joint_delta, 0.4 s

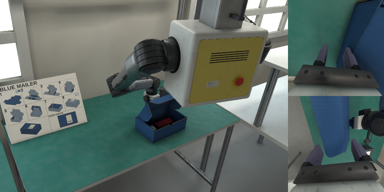R joints 104 23 -140 132 47 -39 16, 348 -83 1074, 13 27 -95, 92 33 22, 80. L joints 47 10 -80 68 54 -77 -14, 485 7 878, -6 -2 -100, -95 -30 7, 45. Torso joints 542. Base. Camera -767 589 1733, 80 -34 -49, -35 -93 7

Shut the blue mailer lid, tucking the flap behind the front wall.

R492348561366845420354501 L500498500497500501499500 B500500500
